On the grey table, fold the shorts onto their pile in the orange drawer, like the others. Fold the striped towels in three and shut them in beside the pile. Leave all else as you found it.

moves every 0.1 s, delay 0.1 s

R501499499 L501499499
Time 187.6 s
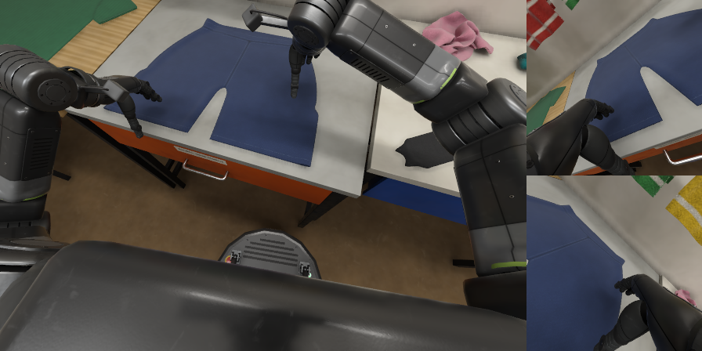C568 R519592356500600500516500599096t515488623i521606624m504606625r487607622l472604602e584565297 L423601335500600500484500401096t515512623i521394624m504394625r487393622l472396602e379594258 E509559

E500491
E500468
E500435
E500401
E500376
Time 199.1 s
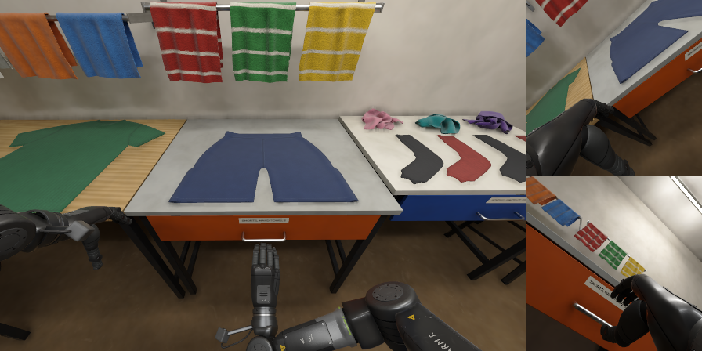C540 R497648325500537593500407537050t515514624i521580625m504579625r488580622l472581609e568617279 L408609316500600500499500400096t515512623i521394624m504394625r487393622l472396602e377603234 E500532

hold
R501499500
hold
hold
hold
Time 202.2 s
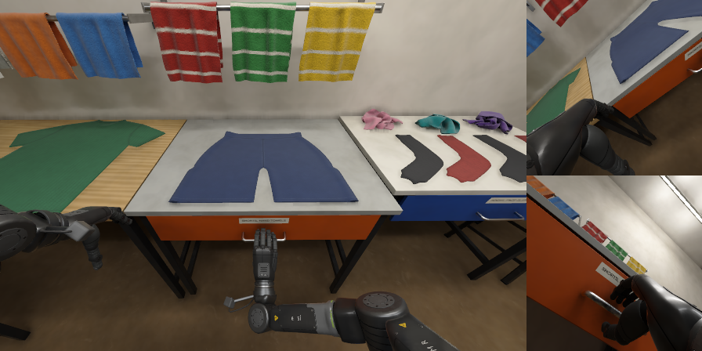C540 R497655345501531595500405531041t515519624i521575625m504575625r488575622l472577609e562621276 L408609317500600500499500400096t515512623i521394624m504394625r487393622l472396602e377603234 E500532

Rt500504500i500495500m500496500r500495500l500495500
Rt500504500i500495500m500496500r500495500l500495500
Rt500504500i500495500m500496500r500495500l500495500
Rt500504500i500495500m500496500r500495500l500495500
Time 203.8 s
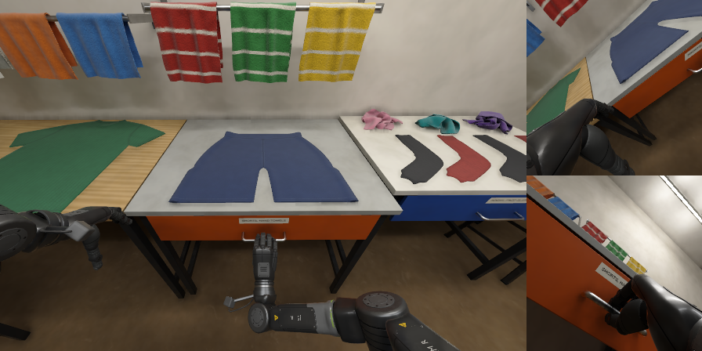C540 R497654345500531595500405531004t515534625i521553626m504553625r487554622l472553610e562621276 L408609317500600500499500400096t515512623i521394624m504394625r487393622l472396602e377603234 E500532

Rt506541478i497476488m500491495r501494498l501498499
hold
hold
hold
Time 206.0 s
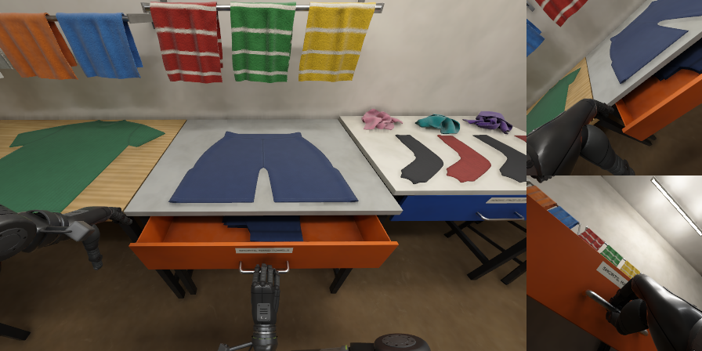C540 R497655317501531595499405531000t515538624i521550625m503550623r487552622l472553609e569630260 L408609317500600500499500400096t515512623i521394624m504394625r487393622l472396602e377603234 E500532

R500498478
R500499477e502506485
R500499477e503508480
R500498478e503507482
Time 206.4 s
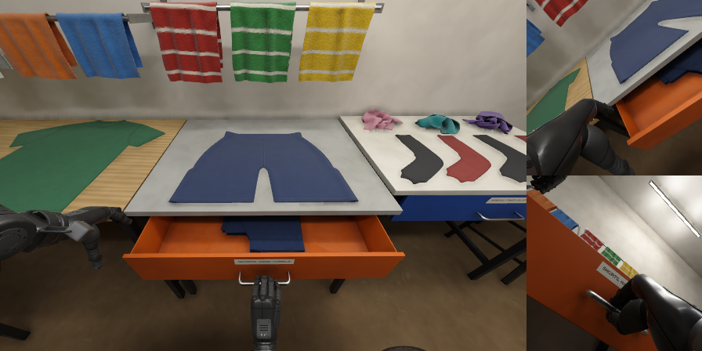C540 R497655309501531595499405531000t515538624i521550625m503550623r487552622l472553609e570632256 L408609317500600500499500400096t515512623i521394624m504394625r487393622l472396602e377603234 E500532

R500498478
R500499478e501505483
R500499478e502505479
R500499477e502505481
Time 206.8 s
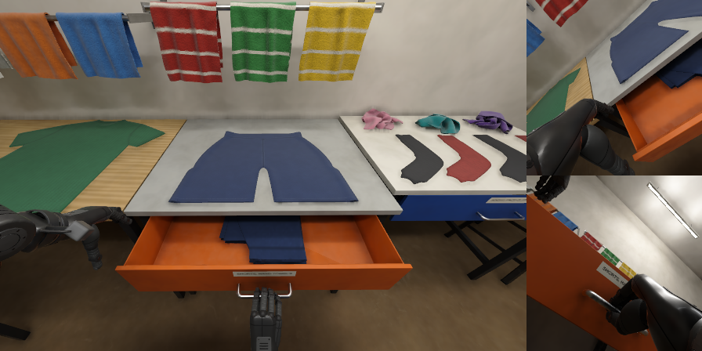C540 R497655300501531595499405531000t515538624i521550625m503550623r487552622l472553609e571634249 L408609317500600500499500400096t515512623i521394624m504394625r487393622l472396602e377603234 E500532

R500499477e501504485
R500499478e501504482
R500499480e501504479
R500499486e501503484
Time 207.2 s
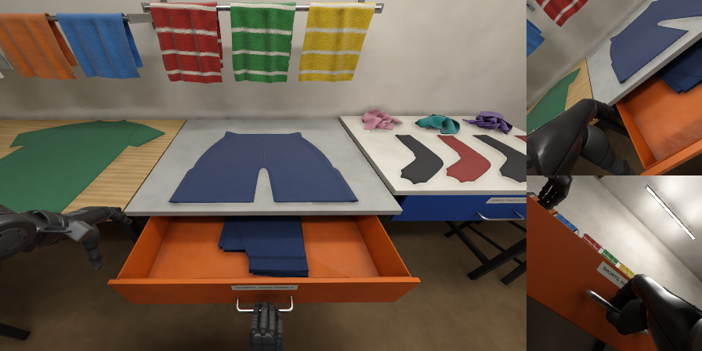C540 R497655292501531595499405531000t515538624i521550625m503550623r487552622l472553609e571636242 L408609317500600500499500400096t515512623i521394624m504394625r487393622l472396602e377603234 E500532

hold
Rm501496498r501495498l502497499
hold
hold
R500498494
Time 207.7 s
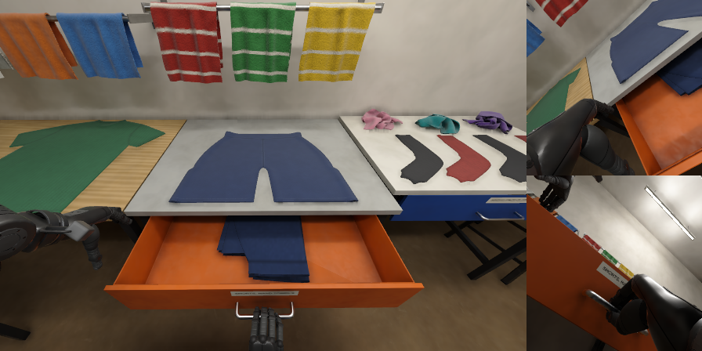C540 R497655290501531595499405531000t515538624i521550625m504549623r487551622l472553609e572637238 L408609317500600500499500400096t515512623i521394624m504394625r487393622l472396602e377603234 E500532

R500498488
R500499484
R500499484e500501487
R500498485e500502484
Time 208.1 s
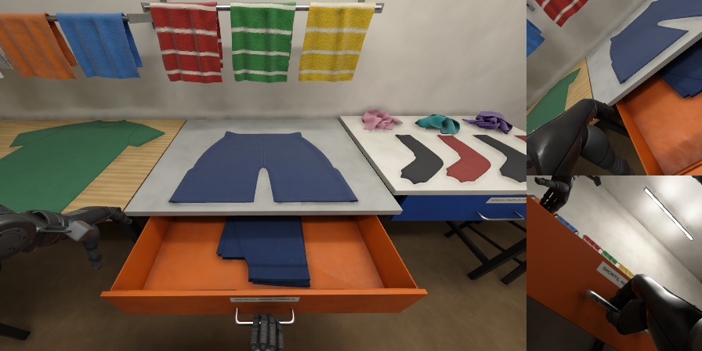C540 R497655286501531595499405531000t515538624i521550625m504549623r487551622l472553609e572637236 L408609317500600500499500400096t515512623i521394624m504394625r487393622l472396602e377603234 E500532

R500499485e500502483
R500499485
R500498485
R500499485
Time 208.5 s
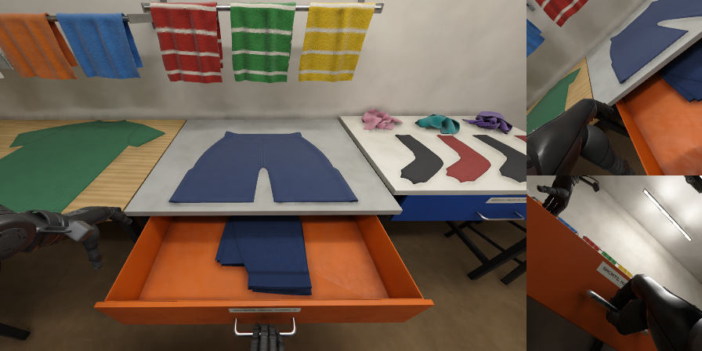C540 R497655280501531595499405531000t515538624i521550625m504549623r487551622l472553609e572638230 L408609317500600500499500400096t515512623i521394624m504394625r487393622l472396602e376603234 E500532

R500499485
R500499485
R500499485e500500486
R500499485e500500483
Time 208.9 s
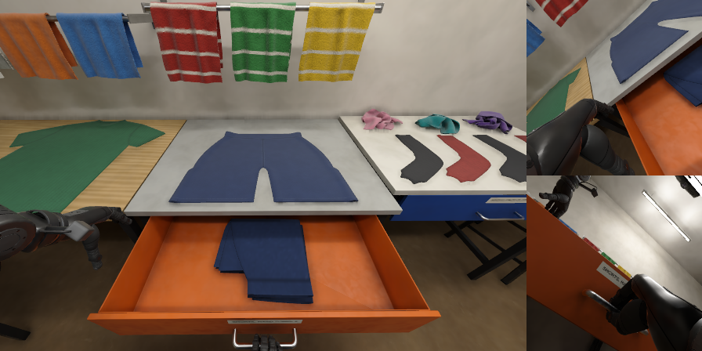C540 R497655275501531595499405531000t515538624i521550625m504549623r487551622l472553609e572638227 L408609317500600500499500400096t515512623i521394624m504394625r487393622l472396602e376603234 E500532

R500499485e500500484
R500499485e499500487
R500499486
R499499490
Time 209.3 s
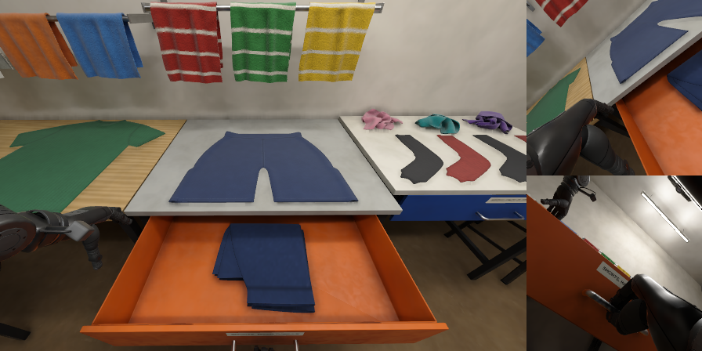C540 R497655269501531595499405531000t515538624i521550625m504549623r487551622l472553609e572638221 L408609317500600500499500400096t515512623i521394624m504394625r487393622l472396602e376603234 E500532

hold
Rr501494497l501497499
hold
hold
R500499512
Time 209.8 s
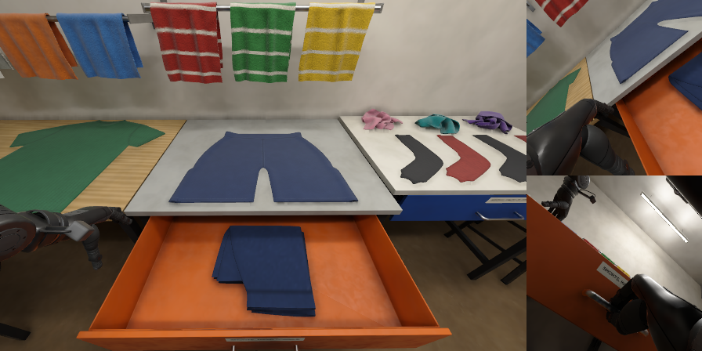C540 R497655267501531595499405531000t514538624i521550625m504549623r487551622l472553609e571638220 L408609317500600500499500400096t515512623i521394624m504394625r487393622l472396602e376603234 E500532

R500499524
R500498532i498481491m501497498r501497499l502496499
R501496535t506533482m501496498l500497499
R501496535
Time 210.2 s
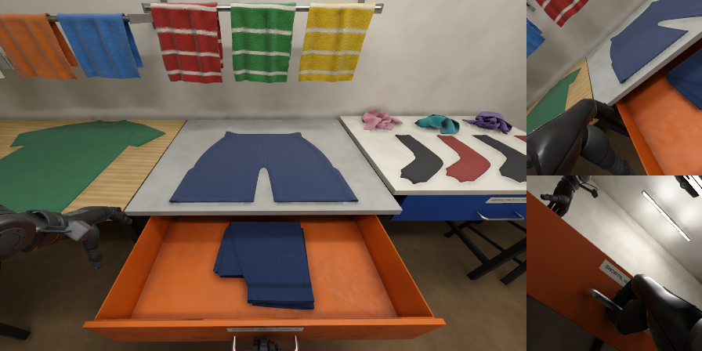C540 R497655276500531595499405531000t513541622i521547624m505548622r488545619l472552609e572638223 L408609317500600500499500400096t515512623i521394624m504394625r487393622l472396602e377603235 E500532

R501496533t507534482i498482490
R501496533l501497499
R501496533
R501496533
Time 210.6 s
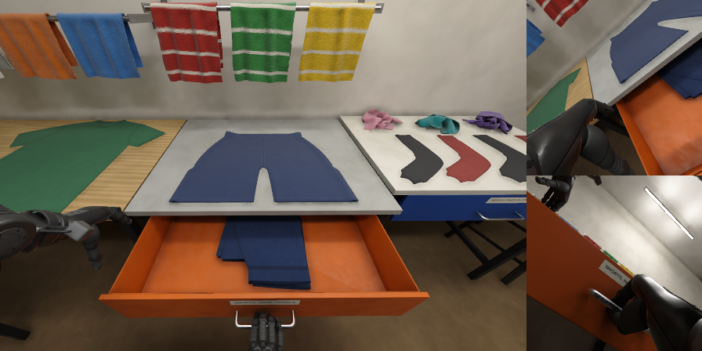C540 R497655289500531595499405531000t513541623i521546624m505548622r488545619l472551609e572638230 L408609317500600500499500400096t515512623i521394624m504394625r487393622l472396602e377603234 E500532

R501496533i498483491
R501496534e498497520
R501496534l500497499
R501496534i498482491
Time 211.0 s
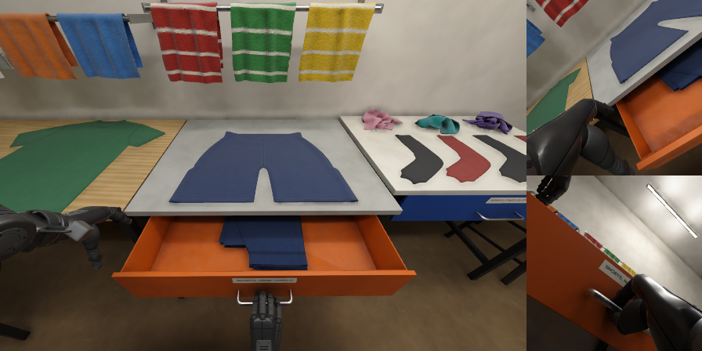C540 R497655302500531595499405531000t513541623i520546624m505548622r488545619l472551609e571637237 L408609317500600500499500400096t515512623i521394624m504394625r487393622l472396602e377603234 E500532

R501496533
R501496532t507534482l501496499
R501496532
R501496533
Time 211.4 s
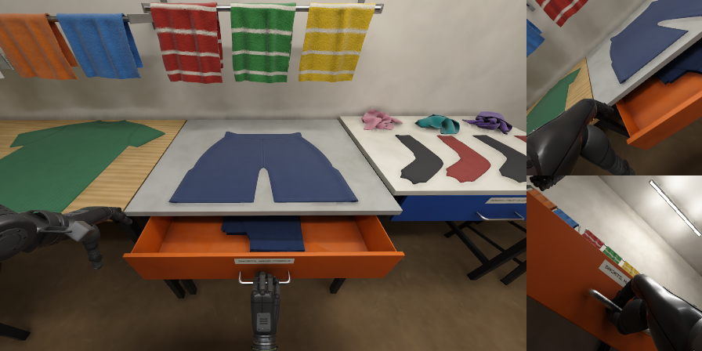C540 R497655315500531595499405531000t513540623i521546624m505548622r488545619l471550609e569636243 L408609317500600500499500400096t515512623i521394624m504394625r487393622l472396602e377603234 E500532

R501496532
R502496532l501496499
R502496532t508535482
R502496532
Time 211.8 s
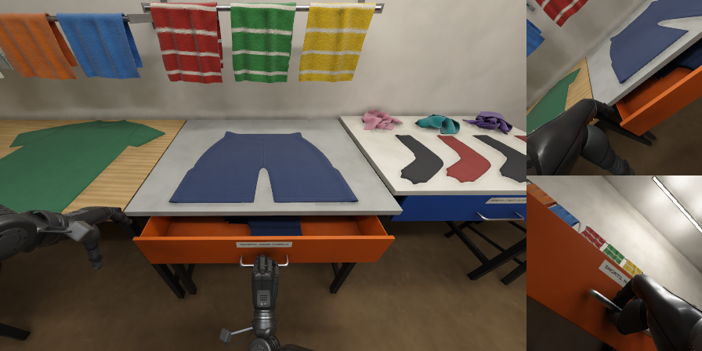C540 R497655328500531595499405531000t513540623i521546624m505548622r488545619l471550609e567635249 L408609317500600500499500400096t515512623i521394624m504394625r487393622l472396602e377603234 E500532

R502496531
R502496526
R502496521
R502496515
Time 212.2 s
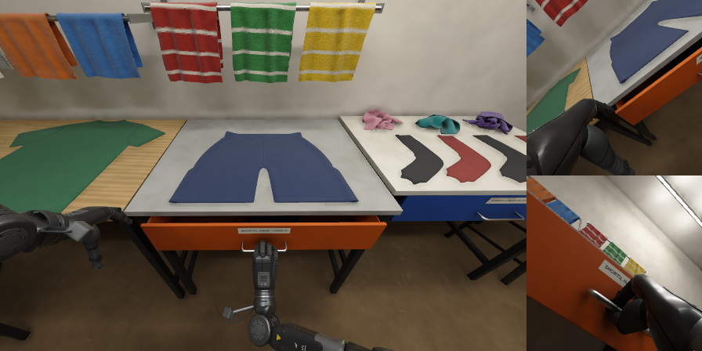C540 R497655339500531595499405531000t514540623i521546624m505547622r488545619l471550609e564633255 L408609317500600500499500400096t515512623i521394624m504394625r487393622l472396602e377603234 E500532

R502496511
R502496508
R502496506l501496498e499497507
Ri498483491
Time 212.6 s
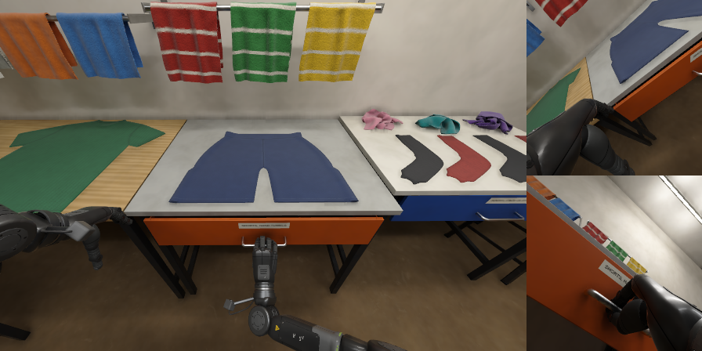C540 R497655344500531595499405531000t514540623i521546624m505547622r488545619l471550609e562632258 L408609317500600500499500400096t515512623i521394624m504394625r487393622l472396602e377603234 E500532

Rt508535481
hold
R502496500
hold
R502496499t504518493i499491496m500498499l500498499
R502496497t500499500i500499500m500499500l500500501
R502496495i500501500m500501500r500501500l500501500
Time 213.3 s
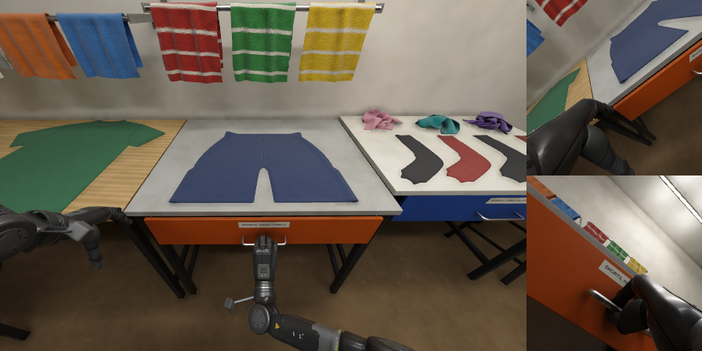C540 R497655344500531595499405531000t514539623i521547624m505547622r488545619l471550609e562631259 L408609316500600500499500400096t515512623i521394624m504394625r487393622l472396602e377603234 E500532

R502498494t500500499i500502500m500502500r500502500
R501500494t500501499i500503500m500504500r500503500l500503499
R501500495t500501499i500503500m500504500r500504500l499504500
Rt501493500i500515502m500511502r499514501l501511500
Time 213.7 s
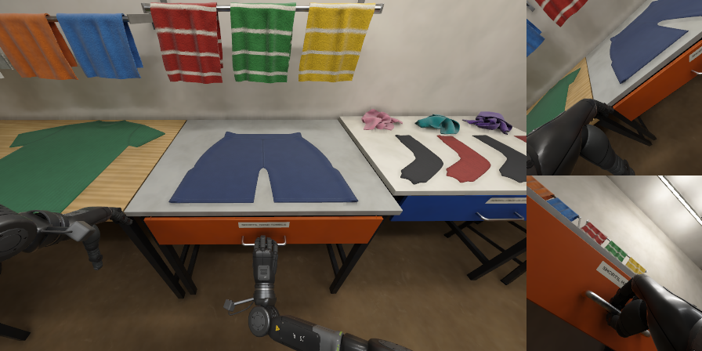C540 R497655343500531595500405531000t513535623i521549624m505550622r488548619l472553609e563632259 L408609317500600500499500400096t515512623i521394624m504394625r487393622l472396602e377603234 E500532

R501499497t501485500i500519501m500515502r499520502l500520500
Rt502479500i500521500m499519502r500523502l501521499
Rt501483501i500518500m499520502r500520501l500515500
Rt500492501i500512500l501510500
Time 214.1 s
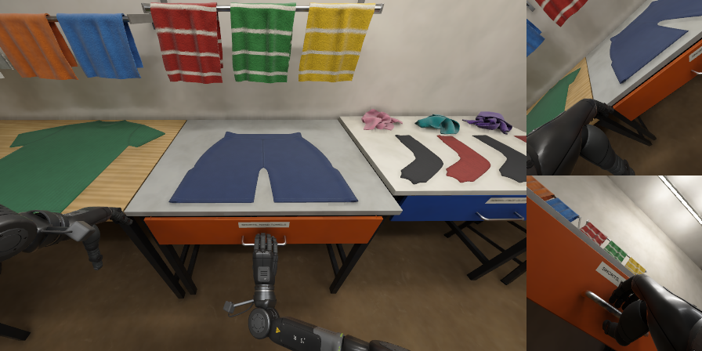C540 R497654342501531595500405531036t515518624i521570625m504568624r488571622l472575609e563632258 L408609317500600500499500400096t515512623i521394624m504394625r487393622l472396602e377603234 E500532

hold
Rt500501500i500504500
Ri500504500
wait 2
R501496478499500500500t500498500i501506500m500503500r500502500l500502500 L507495505500503500500t500498501i500502501m500503500r500503500l500502501
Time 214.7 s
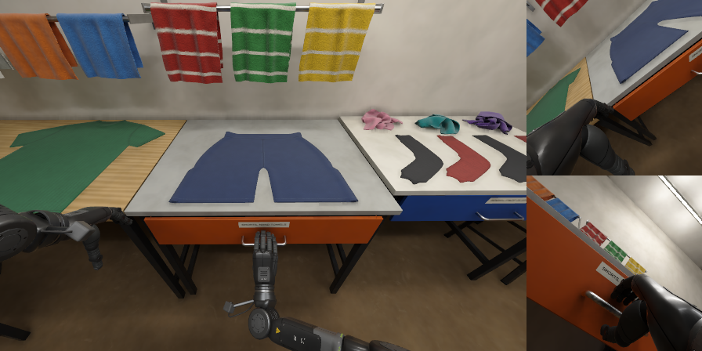C540 R497655342500531595500405531050t515514624i521578625m504579626r488580622l473582609e563632258 L408609317500600500499500400096t515512623i521394624m504394625r487393622l472396602e377603234 E500532

R502492456497500500500i501507501r500503500l500503500 L512492510500505500500t500492501i500508501m500508500r500509500l500506503
R502490451496500500500i500502500r500502500 L515492512500506501500t500489501i500511501m500512500r500512500l500508504
R503487462496500500500i500499500 L514493512500506501500t500488500i500513500m500512500r500512500
R503486478492499500500 L513495512501506500500t500488500i500511500m500512500r500512500l501505502
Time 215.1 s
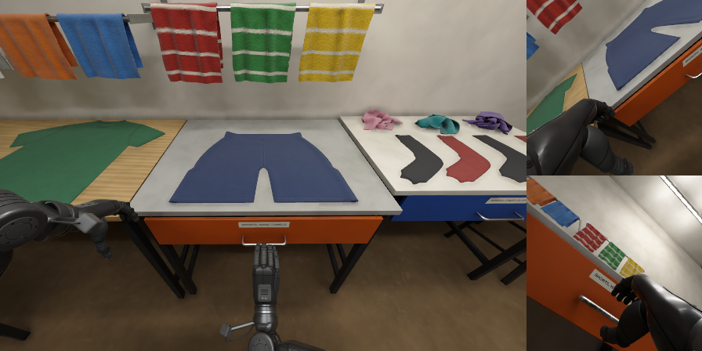C540 R498652326501535594500406535055t515512624i521584625m504582625r488582621l473585609e569634250 L412607321499600500492500400083t515502624i521405626m504404625r488404622l472402606e376601240 E500532

R503484489487498500500i500499500 L512497511501505499500t500488500i500511500m500512500r500512500l501507503
R503481495485498500500e515498497 L512498510500505500500t500493500i500503500m500502500r500506500l500509503
R503480496484498499500e512497499 L512497510500505500500t501481499i500509500m500505500r500504500l500509502
R504479497484498499500e510497500 L511497510500505500500t500498500i500503500
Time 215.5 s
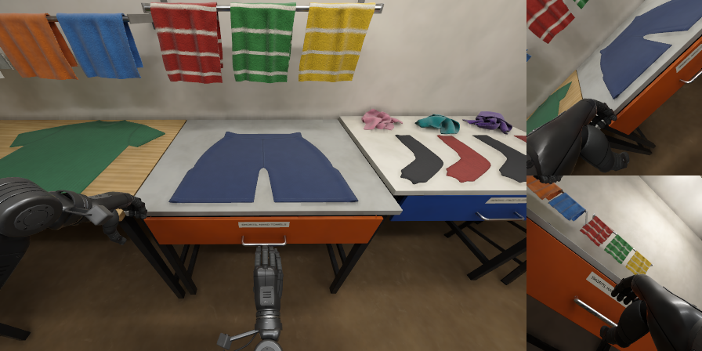C540 R499645321499552585498415552055t515512624i521582625m504582625r488582621l473585609e576634246 L417606325499600500484500401060t515490624i521415626m504414625r488416622l472412609e377600246 E500532

R504478498484498499500 L510498510500505500500t500487499i500508500m500506500
R504477499483498499500 L510498509500505500500t499506500i500499500m500501500
R504476499483497500500 L511498509501504500500i500498500
R503477499484497500500 L511498510501504500500
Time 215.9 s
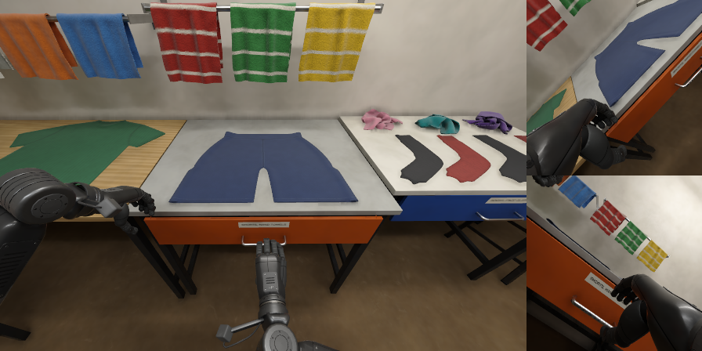C540 R500637320497571570495430571055t515512624i521582625m504582625r488582621l473585609e579633246 L421606329500600500477499403048t515482624i521421626m504419625r488417622l473415609e379600252 E500532

R503478500484498499500 L511498510500505500500
R502478501484497499500e490496521 L511498510500505500500
R501478501485496498500e491494524 L512498510501505500500
R501479501487493497500 L513498511501505499500
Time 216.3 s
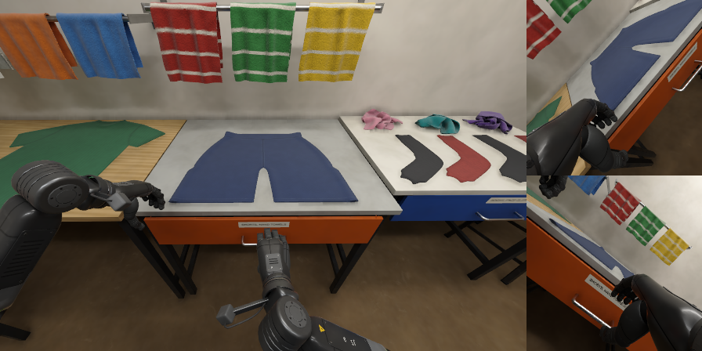C540 R501629319495586552491448585055t515512624i521582625m504582625r488582621l473585609e576632252 L425605334500600500471500404054t515487624i521419626m504418625r488417622l473415609e382600257 E500532

R501479501489489496500 L513497511502505499500
R501478501489487496500 L515498511502505499500
R501476501490487496500 L515497511503505499500
R500476501490488496500 L515497511502505499500
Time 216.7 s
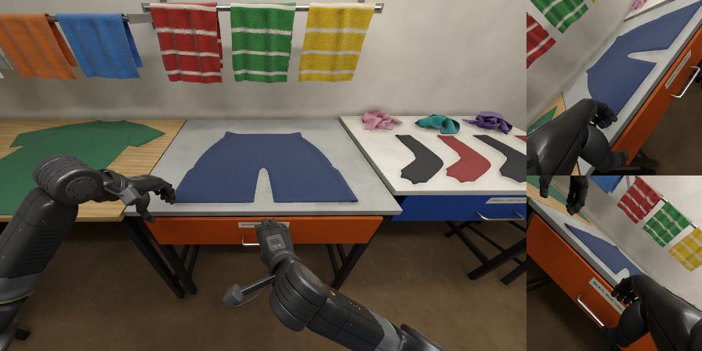C540 R501620320494593536475464590055t515512624i521582625m504582625r488582621l473585609e575628262 L431605339501600502464502407054t515487624i521419626m504418625r488417622l473415609e385601262 E500532

R500477501490488496500 L515497511502506499500
R501478501490487496500 L516498512502506499500
R501479500490487496500 L517498512503505499500
R501481500490487496500 L517497512503505499500
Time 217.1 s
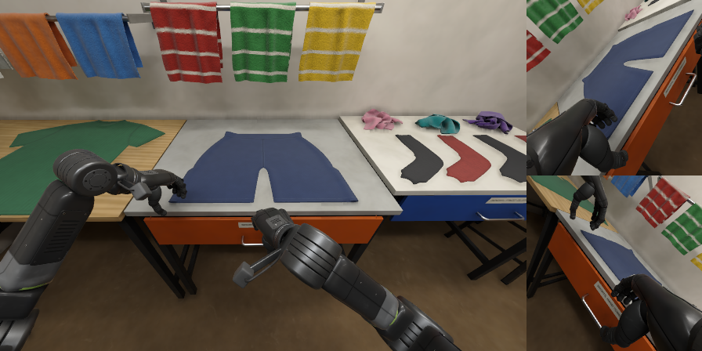C540 R501612320495598521457479588055t515512624i521582625m504582625r488582621l473585609e573621273 L437604344503600505456505410054t515487624i521419626m504418625r488417622l473415609e389602267 E500532

R500484500490487496500e496481522 L516497512502505499500
R500487501490487496500e502478523 L516498513502505499500
R500490501490487496500e506477521 L516499513502505500500
R502493500493487497500e508483513 L517498513503506501500
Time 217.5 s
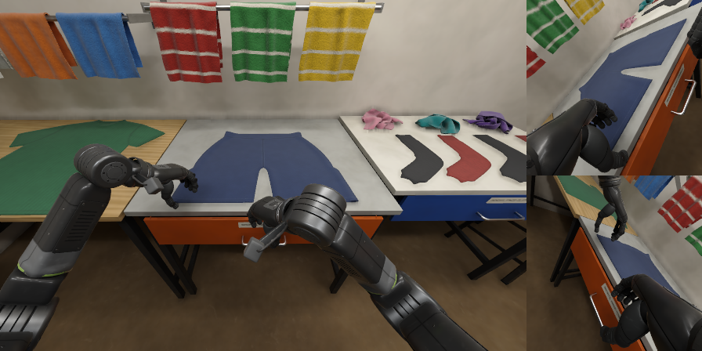C540 R501606320498600506440494580055t515512624i521582625m504582625r488582621l473585609e571613282 L444604349505600507450509414054t515487624i521419626m504418625r488417622l473415609e394602272 E500532

R503495497496485499500 L517498513503506502500
R505497494498484500500 L516498513503506502500
R506498492500484500500 L516499514502506503500
R508498489500484500500 L517498515502506503500
